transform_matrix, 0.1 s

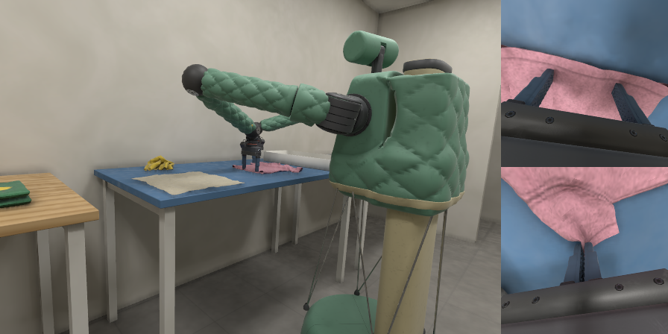R 862 -141 820, 0 0 -100, 0 100 0, 3. L 670 81 815, 0 0 -100, 100 1 0, 90. Base. Camera -431 1152 1040, 71 -69 -14, -69 -72 4
right matrix: -1.000 -0.001 -0.001 0.862 -0.001 1.000 0.000 -0.141 0.001 0.000 -1.000 0.820; gripper: 0.003
left matrix: -0.005 1.000 0.001 0.670 1.000 0.005 0.003 0.081 0.003 0.001 -1.000 0.815; gripper: 0.090
base: 0.000 0.000 0.000

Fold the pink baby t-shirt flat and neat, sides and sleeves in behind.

right matrix: -1.000 -0.001 -0.001 0.862 -0.001 1.000 0.001 -0.141 0.001 0.001 -1.000 0.820; gripper: 0.000
left matrix: -0.005 1.000 0.001 0.671 1.000 0.005 0.004 0.088 0.004 0.001 -1.000 0.813
